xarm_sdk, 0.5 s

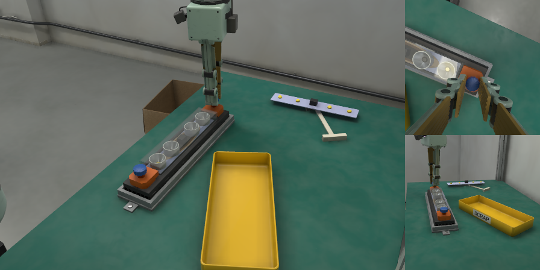R 526 -489 95, 0 0 -100, 97 25 0, 26. Camera -242 -914 578, 70 42 -57, 49 -87 -4
arm.set_servo_cartesian([526.4, -489.4, 95.1, -179.9, 0.1, 104.4])
arm.set_gripper_position(124)

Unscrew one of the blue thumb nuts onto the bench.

arm.set_servo_cartesian([526.5, -489.5, 98.1, -179.9, 0.1, 120.2])
arm.set_gripper_position(99)
